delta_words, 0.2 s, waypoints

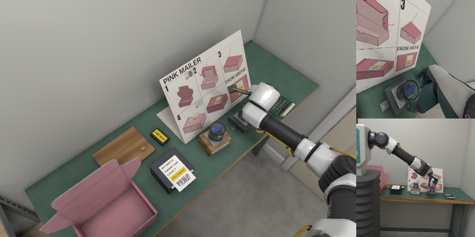R 295 805 580, 0 100 0, 32 0 95, 43, tips 15 7 124, 15 87 125, 6 43 74, -10 40 66, -21 39 59. Base. Camera 1738, 1 84 54, 100 -1 0

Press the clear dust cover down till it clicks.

R down 14t500500500i500500500m500500500r500500500l500500500 B500500500
